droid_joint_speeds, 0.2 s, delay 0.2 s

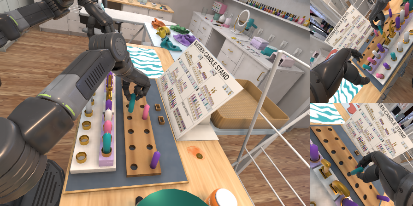R joints 108 26 -81 89 -103 75 -140, 573 -30 131, 0 0 -100, 90 43 0, 12, tips 15 33 124, 25 60 126, 6 61 125, -10 40 60, -21 40 54. L joints 114 58 -67 112 94 -90 31, 448 218 217, 0 0 -100, -91 42 0, 70, tips 15 -4 124, 24 -89 125, 6 -89 125, -10 -40 66, -21 -39 59. Torso joints 214. Base. Camera 492 -510 508, 26 74 -62, 96 -17 20

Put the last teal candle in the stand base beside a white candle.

[0.33, 0.01, 0.18, -0.06, 0.27, 0.34, -0.06, 1.00, 0.000, 0.000, 0.000, 0.000, 0.000, 0.000, 0.000, 0.000, 0.000, 0.000, 0.000, 0.000, 0.000, 0.000, 0.000, 0.00, 0.00, 0.00, 0.00, 0.00, 0.00, 0.00, 0.27, 0.000, 0.000, 0.000, 0.000, 0.000, 0.000, 0.000, 0.000, 0.000, 0.000, 0.000, 0.000, 0.000, 0.000, 0.000, 0.000, 0.000, 0.000, 0.00]
